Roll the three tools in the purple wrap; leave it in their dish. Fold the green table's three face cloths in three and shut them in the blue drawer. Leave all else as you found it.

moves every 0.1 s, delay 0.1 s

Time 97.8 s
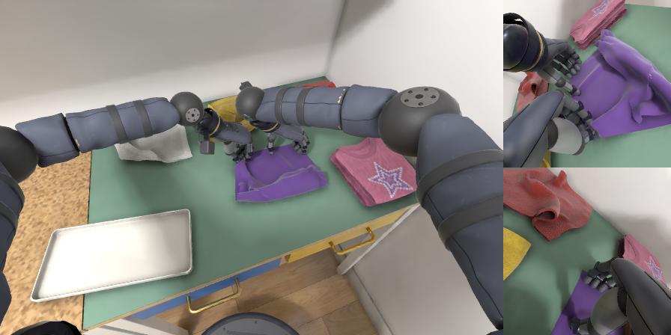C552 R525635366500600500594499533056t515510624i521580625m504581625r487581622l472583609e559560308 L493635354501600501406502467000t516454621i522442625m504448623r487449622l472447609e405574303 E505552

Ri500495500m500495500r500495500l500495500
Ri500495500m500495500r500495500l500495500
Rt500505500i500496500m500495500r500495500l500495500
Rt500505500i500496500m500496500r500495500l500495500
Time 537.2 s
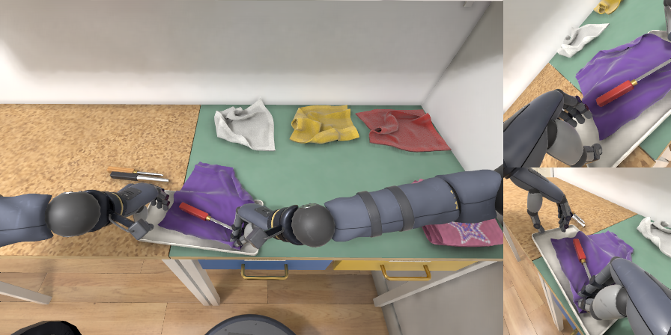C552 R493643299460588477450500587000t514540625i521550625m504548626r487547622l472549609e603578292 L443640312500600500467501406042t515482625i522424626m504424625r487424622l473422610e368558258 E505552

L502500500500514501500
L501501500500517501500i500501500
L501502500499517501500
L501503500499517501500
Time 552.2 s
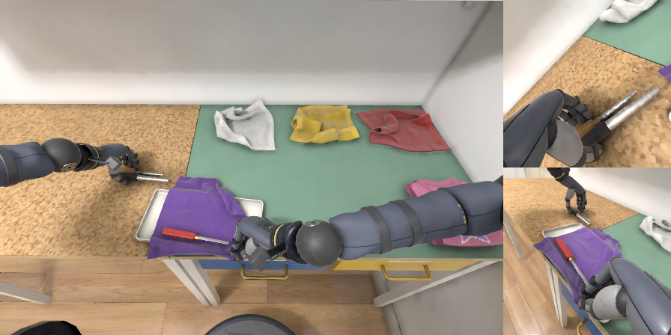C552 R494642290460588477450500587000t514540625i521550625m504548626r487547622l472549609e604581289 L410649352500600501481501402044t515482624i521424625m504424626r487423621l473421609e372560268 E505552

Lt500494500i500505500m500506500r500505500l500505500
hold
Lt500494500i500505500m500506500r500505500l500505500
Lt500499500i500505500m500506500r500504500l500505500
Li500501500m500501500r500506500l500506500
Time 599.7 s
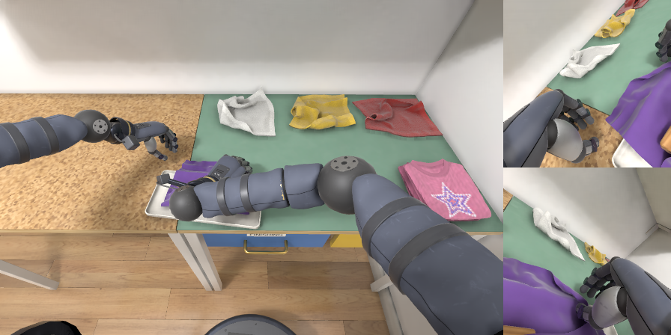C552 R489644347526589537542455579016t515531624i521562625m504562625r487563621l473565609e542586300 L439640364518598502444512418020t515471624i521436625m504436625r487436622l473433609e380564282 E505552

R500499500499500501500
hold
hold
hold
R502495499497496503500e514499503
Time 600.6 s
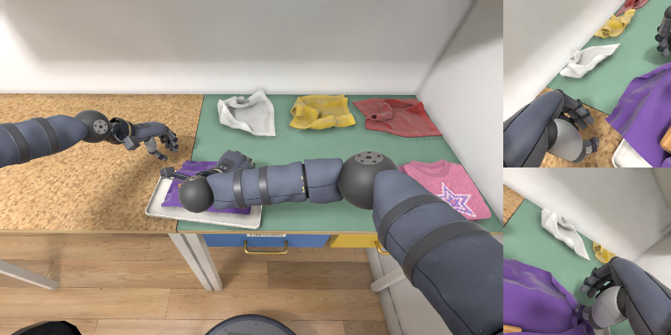C552 R490641346515594532537465586016t515531624i521562625m504562625r487563621l473565609e552585302 L439640365518598502444512418020t515471624i521436625m504436625r487436622l473433609e380564282 E505552

R507495498493489507500e530480507
R509496498493489507500e530479506
R510496498493489507500e531485502
R512497498493489507500e534490498
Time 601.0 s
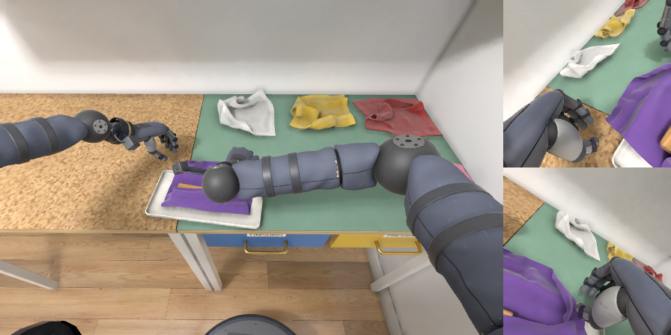C552 R493639345501597523525478594016t515531624i521562625m504562625r487563621l473565609e565578304 L439640365518598502444512418020t515471624i521436625m504436625r487436622l473433609e380564282 E505552

R513497498493489508500
R514498498493489508500
R513499499494490507500
R508499499497494504500
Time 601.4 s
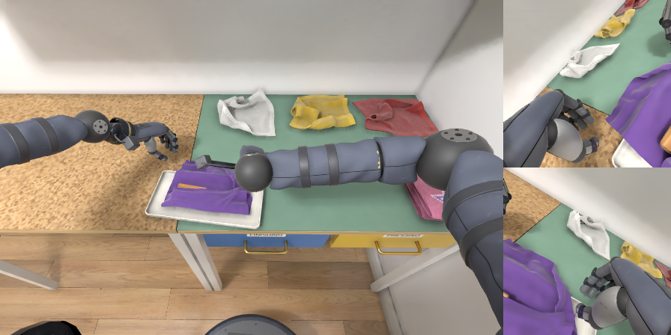C552 R498638344485598510508491599016t515531624i521562625m504562625r487563621l473565609e583574302 L439640365518598502444512418020t515471624i521436625m504436625r487436622l473433609e380564282 E505552

R503499500
hold
hold
R493501500504505497500
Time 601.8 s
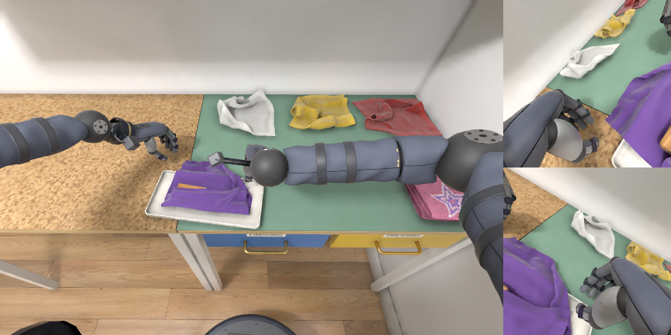C552 R499638343483598508505493600016t515531624i521562625m504562625r487563621l473565609e585573302 L439640364518598502444512418020t515471624i521436625m504436625r487436622l473433609e380564282 E505552

R486502499508509493500
R482502499509511492500
R483502500510512492500 L499500500
R485503500510511492500
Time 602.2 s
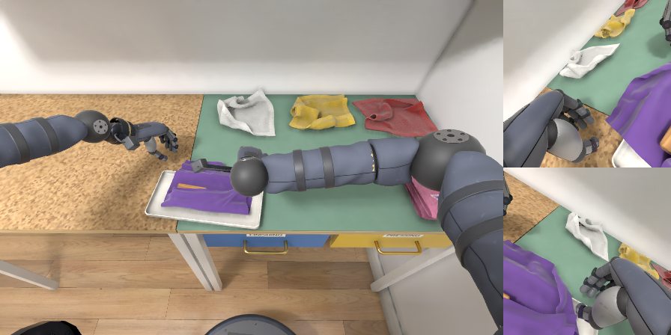C552 R494638344494598520517481597016t515531624i521562625m504562625r487563621l473565609e569577304 L439640365518598502444512418020t515471624i521436625m504436625r487436622l473433609e380564282 E505552

R486504500510511492500e458504502
R487504501510511493500e460510498
R487504501509511493500e463518493
R487507501508512492500e462519490
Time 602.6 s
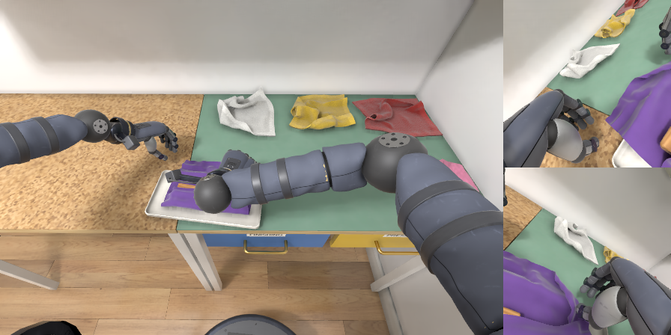C552 R489639345507594533528466590016t515531624i521562625m504562625r487563621l473565609e556579304 L439640365518598502444512418020t515471624i521436625m504436625r487436622l473433609e380564282 E505552

R488508501508512492500
R491509501508510493500
R494509501507509494500
R498509501
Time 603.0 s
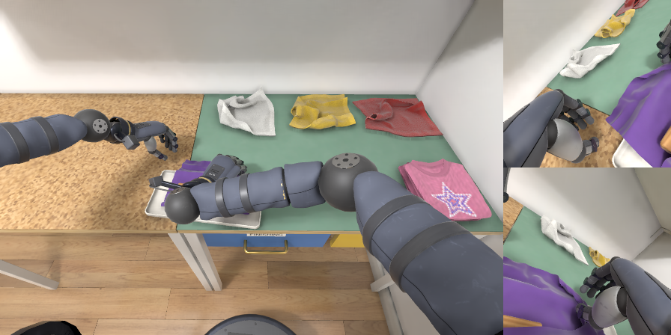C552 R485643346526587542539451578016t515531624i521562625m504562625r487563621l473565609e537587298 L439640365518598502444512418020t515471624i521436625m504436625r487436622l473433609e380564282 E505552

R500508501501502499500
R502507501
R502505501
R502503500
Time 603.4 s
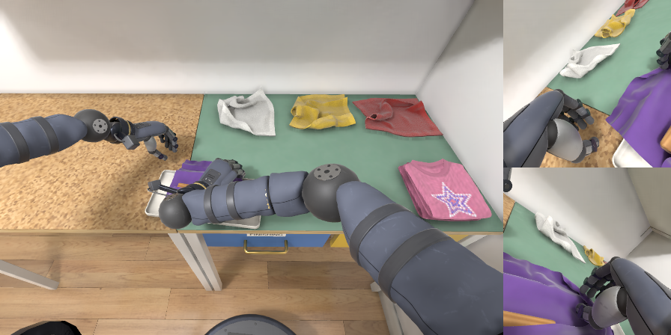C552 R485646346529586543541448575016t515531624i521562625m504562625r487563621l473565609e535588297 L439640365518598502444512418020t515471624i521436625m504436625r487436622l473433609e380564281 E505552

R503501500
R505500500
R507500500
R508500500
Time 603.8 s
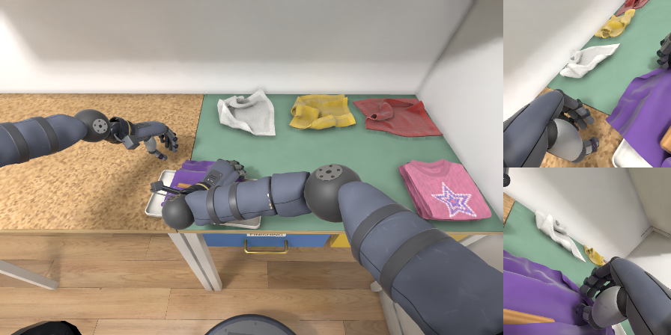C552 R486647346529586543541448575016t515531624i521562625m504562625r487563621l473565609e537588297 L439640365518598502444512418020t515471624i521436625m504436625r487436622l473433609e380564282 E505552

R508500500
R505500500t501500500
hold
hold
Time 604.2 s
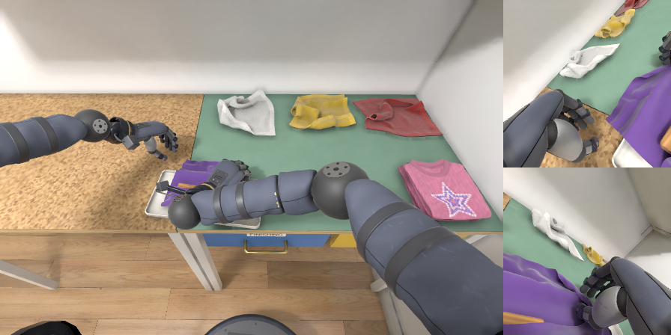C552 R489647346529586543541449575016t515531624i521562625m504562625r487563621l473565609e539588298 L439640365518598502444512418020t515471624i521436625m504436625r487436622l473433609e380564282 E505552

R503500500
R505500500
R505500500t500500501
R504499500
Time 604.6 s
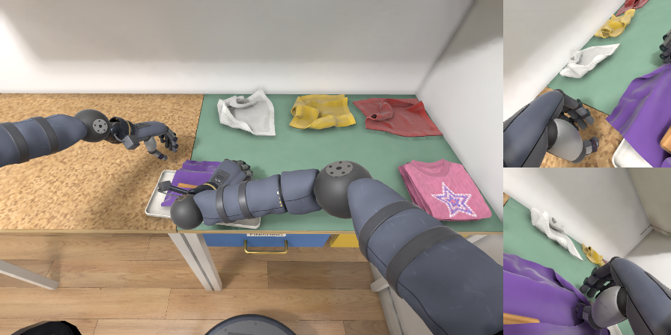C552 R490647346529586543541449575015t516532624i521562625m504562625r487563621l473565609e540588298 L439640365518598502444512418020t515471624i521436625m504436625r487436622l473433609e380564282 E505552

R504498500498500500500
R503498500497500501500t499500500
R502498501496501502500
R502497501496502503500e506501500
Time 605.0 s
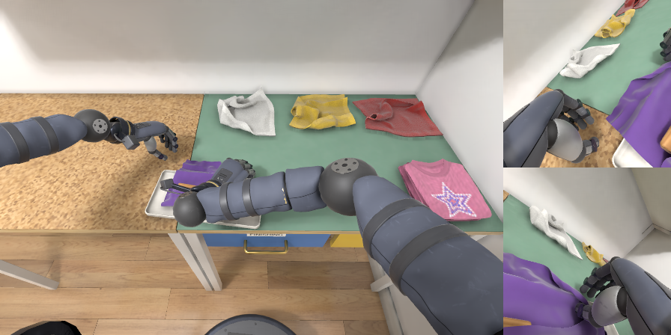C552 R492646346528588539542452577016t515531625i521562625m504562625r487563621l473565609e542587299 L439640365518598502444512418020t515471624i521436625m504436625r487436622l473433609e380564282 E505552

R501497500
hold
hold
hold
R501500500498500501500t500507500i500495500m500495500r500495500l500496500
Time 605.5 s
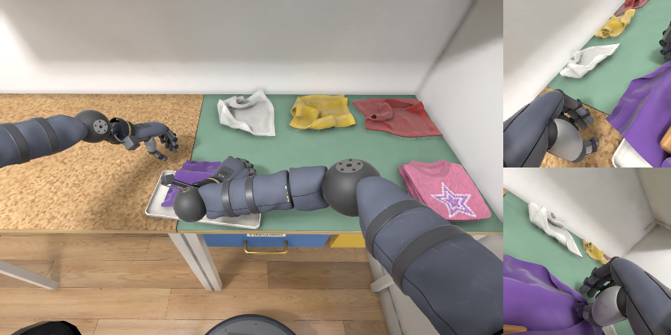C552 R492646346527589537544454578016t515531625i521562625m504562625r487563621l473565609e544588299 L439640365518598502444512418020t515471624i521436625m504436625r487436622l473433609e380564282 E505552

R501499500497500502500
R502499500497501502500t500507500i500494500m500495500r500495500l500496500
R502499499497501502500t500507499i500494500m500495500r500495500l500496500e505505499
R502499499496501502500t500507500i500494500m500495500r500495500l500496500
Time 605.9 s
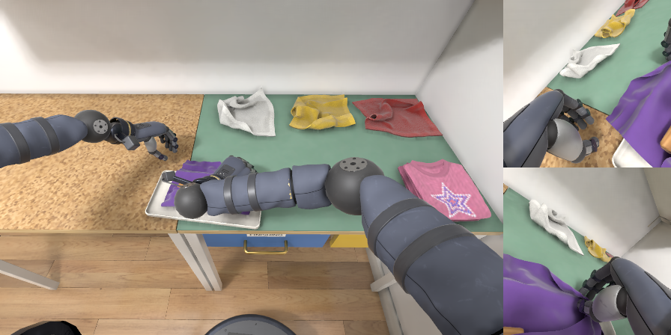C552 R492646346524591533546459579001t515540625i521555626m504556625r487556622l473560609e545588299 L439640365518598502444512418020t515471624i521436625m504436625r487436622l473433609e380564282 E505552

Rt500506500i500494500m500495500r500495500l500496500e504504499
R501499500499500501500t500506499i500492498m500494499r500495500l500496500
Rm500494500r500495500l500496500
Rt500510497m500498499r500495500l500493500
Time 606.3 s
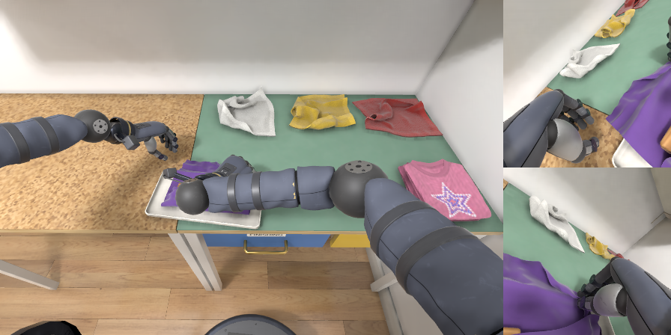C552 R493645346523593530546462580000t515539626i522552626m504551626r487550622l473555609e547589299 L439640365518598502444512418020t515471624i521436625m504436625r487436622l473433609e380564282 E505552

Rt501519495i499491497m500497498
Rt502527491i498487495m501496497
Rt503529489i498485494m501494497
hold
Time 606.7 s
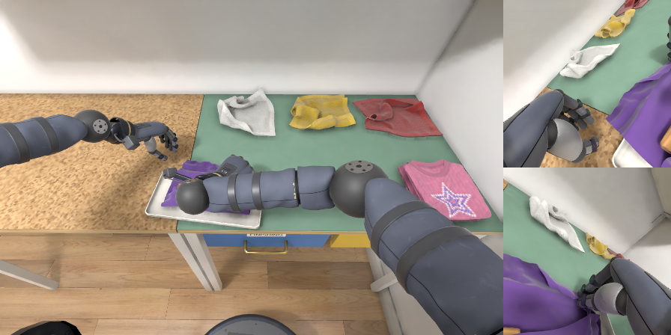C552 R493645346523592530546462580000t515541626i523552626m504551626r487547622l473549609e547589299 L439640365518598502444512418020t515471624i521436625m504436625r487436622l473433609e380564282 E505552

hold
Ri495486494
hold
hold
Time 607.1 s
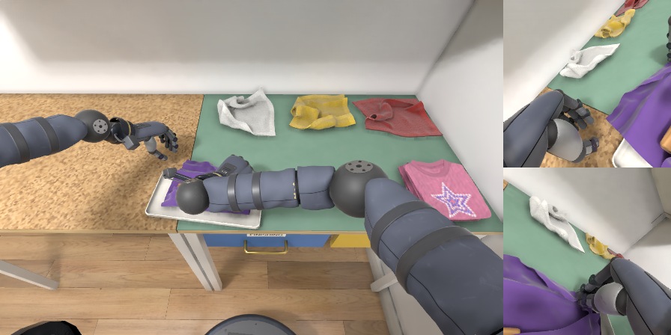C552 R493645346523592530546462580000t513543625i521553626m504552626r487547622l473549609e547589299 L439640365518598502444512418020t515471624i521436625m504436625r487436622l473433609e380564282 E505552

hold
Ri500483493
hold
hold
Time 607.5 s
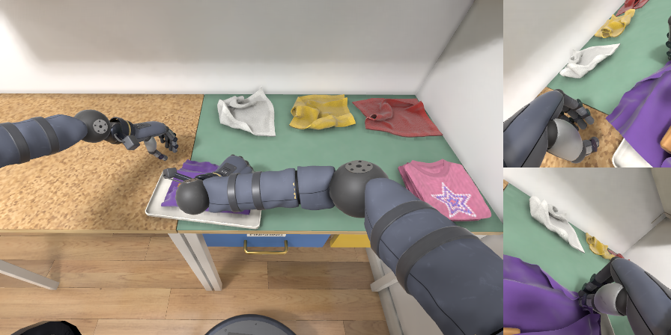C552 R493645346523592530546462580000t514543625i521554627m504552626r487547622l473549609e547589299 L439640365518598502444512418020t515471624i521436625m504436625r487436622l473433609e380564282 E505552

hold
hold
R502496502498497503500
R505493505496494506500
R507491506495493507500
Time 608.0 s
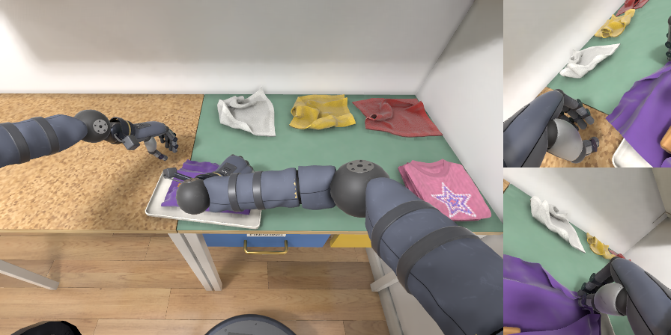C552 R493645346521593530546464581000t514543625i521554627m504552626r487547622l473549609e549588300 L439640365518598502444512418020t515471624i521436625m504436625r487436622l473433609e380564282 E505552

R506493506495492507500
R505494507496492507500
R505495506496492506500e522486505
R505496506496491506500e520478507
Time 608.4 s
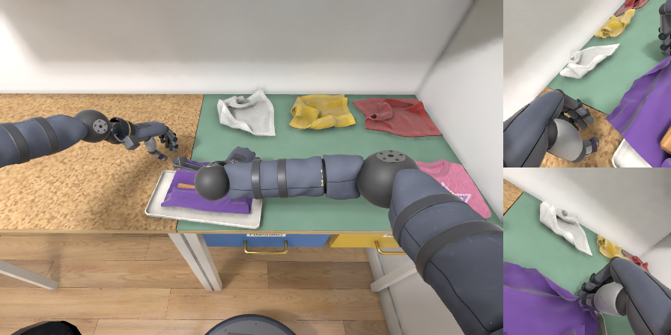C552 R495642349508597525539474588000t514543625i522554627m504552626r487547622l473549609e559585302 L439640365518598502444512418020t515471624i521436625m504436625r487436622l473433609e380564282 E505552

R505497507496491506500e519478506
R506498507496491506500e520485503
R506498507496491505500e521492500
R506498508496491505500
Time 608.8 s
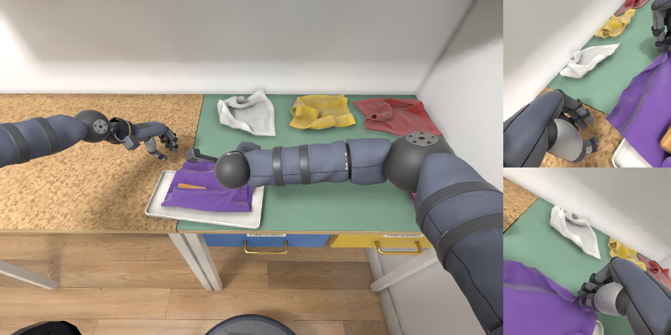C552 R497641352495598518527484595000t514543625i522554627m504552626r487547622l473549609e570576304 L439640365518598502444512418020t515471624i521436625m504436625r487436622l473433609e380564282 E505552

R505498508496491505500
R506499508496491506500
R505499507496492505500
R503499505498495503500
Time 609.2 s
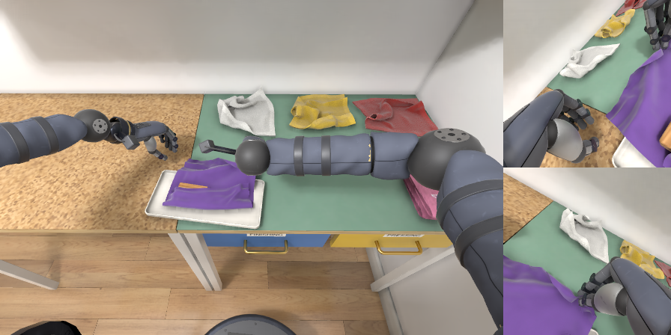C552 R499640355486598511515491599000t514543625i522554627m504552627r487547622l473549609e578574303 L439640365518598502444512418020t515471624i521436625m504436625r487436622l473433609e380564282 E505552

R501499502
hold
hold
hold
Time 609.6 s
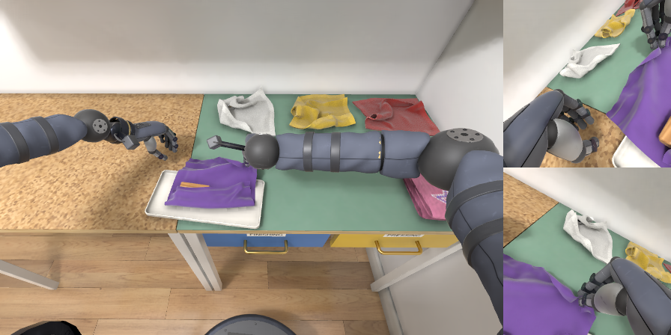C552 R499640356484598509512493599000t514543625i522554627m504552627r487547622l473549609e579574303 L439640365518598502444512418020t515471624i521436625m504436625r487436622l473433609e380564282 E505552

hold
R500501500499498503500 L507501499499496502500t500502500i500498500m500498500r500498500l500498500
R500501500499495506500 L514501498499491504500t500504500i500496500m500496500r500496500l500496500
R502500500499494507500 L517500499499489504500r500496500
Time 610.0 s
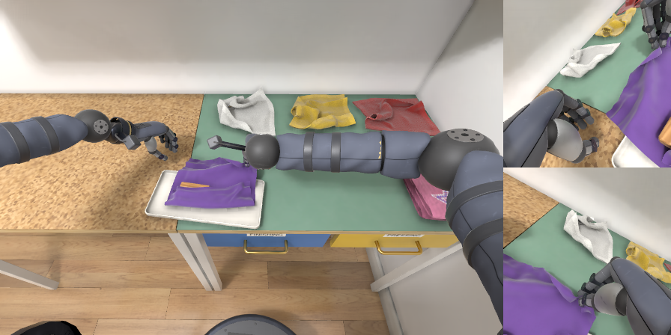C552 R499640356481598508510494599000t514543625i522554627m504553627r487547622l473549609e582575302 L441640364516599502448510415022t515472624i521435625m504435625r487434622l473432609e382561284 E505552

R502500499499494507500 L517500499499488504500t500502500
R500500499499494506500 L515502498499488504500e507500508
R499500499500494506500 L512502499499488504500e508504509
R500500500500494507500 L511503500499488504500
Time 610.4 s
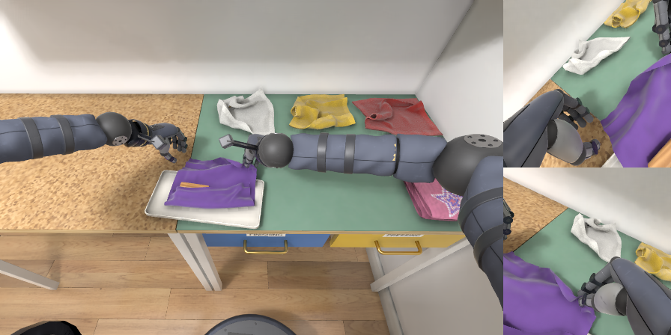C552 R498641355471595505501496600000t514543625i522554627m504553627r487547622l473549609e586576300 L447642364510600502463506407028t515475624i521432625m504432625r487431622l473430609e384561288 E505552

R501501500499494507500 L511503500500488504500
R502499501499495507500 L511503500500488504500
R501500500499495506500 L509505499499489503500
L508507499499494502500
